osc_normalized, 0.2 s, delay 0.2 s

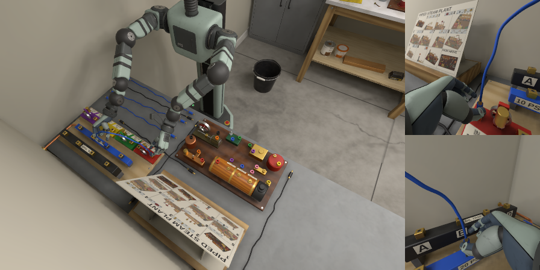R 768 -32 133, 56 54 -62, 70 -71 0, 13, tips 12 21 104, 13 57 105, 6 37 62, -9 34 56. L 674 181 87, 61 -47 -63, -63 -78 -2, 14, tips 12 -20 105, 13 -58 105, 6 -36 62, -9 -34 56. Base. Camera 897 677 994, -40 -32 -86, -57 82 -5

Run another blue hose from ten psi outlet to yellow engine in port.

[-0.101, -0.053, 0.168, -0.044, 0.025, 0.021, 0.67, 0.000, 0.000, 0.000, 0.000, 0.000, 0.000, 0.000, 0.000, 0.000, 0.000, 0.000, 0.000, -0.081, 0.021, 0.076, 0.041, 0.024, -0.021, 0.65, 0.000, 0.000, 0.000, 0.000, 0.000, 0.000, 0.000, 0.000, 0.000, 0.000, 0.000, 0.000, 0.000, 0.000, 0.000]
